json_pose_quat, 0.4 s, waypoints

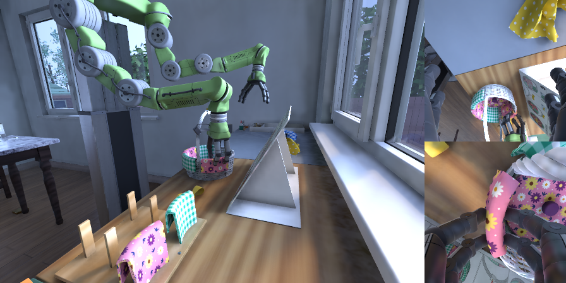R 522 -10 82, -6 5 -100, -78 62 8, 16, tips 19 -15 146, 18 17 146, -18 17 146, -18 -15 146. L 504 418 281, -5 -26 -97, 98 -18 0, 126, tips 18 74 147, 18 -74 147, -18 -74 147, -18 74 147. Base. Camera 871 -619 328, -51 83 -24, 86 51 -4
{"right": {"position": [0.522, -0.010, 0.082], "rotation": [0.016, 0.433, -0.901, -0.034], "gripper": 0.016, "thumb": [0.019, -0.015, 0.146], "index": [0.018, 0.017, 0.146], "middle": [-0.018, 0.017, 0.146], "ring": [-0.018, -0.015, 0.146]}, "left": {"position": [0.504, 0.418, 0.281], "rotation": [0.084, 0.761, 0.635, -0.101], "gripper": 0.126, "thumb": [0.018, 0.074, 0.147], "index": [0.018, -0.074, 0.147], "middle": [-0.018, -0.074, 0.147], "ring": [-0.018, 0.074, 0.147]}, "base": [0.000, 0.000, 0.000]}

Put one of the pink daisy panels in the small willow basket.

{"right": {"gripper": 0.021, "thumb": [0.019, -0.019, 0.145], "index": [0.018, 0.019, 0.146], "middle": [-0.018, 0.020, 0.146], "ring": [-0.018, -0.018, 0.146]}, "left": {"position": [0.504, 0.417, 0.281]}}
